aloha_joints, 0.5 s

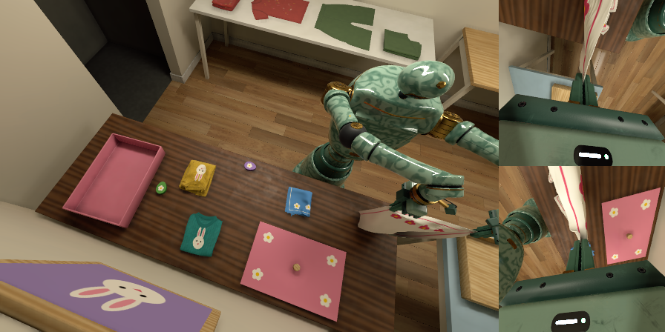R joints 118 -6 -79 51 149 -137 23, 528 43 388, 5 0 -100, 100 -2 5, 2. L joints 124 48 -91 79 156 -138 -4, 528 326 388, 4 -1 -100, -100 1 -4, 2. Torso joints 311. Base. Camera 883 -427 1124, -42 -9 -90, -31 95 5
[2.160, 0.831, -1.594, 1.383, 2.720, -2.416, -0.069, 0.02, 2.059, -0.106, -1.382, 0.892, 2.609, -2.388, 0.395, 0.02, 0.311, 0.000, 0.000, 0.000]

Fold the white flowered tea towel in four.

[2.127, 0.786, -1.631, 1.303, 2.688, -2.377, -0.142, 0.00, 2.023, -0.158, -1.396, 0.755, 2.589, -2.392, 0.309, 0.02, 0.368, 0.000, 0.000, 0.000]
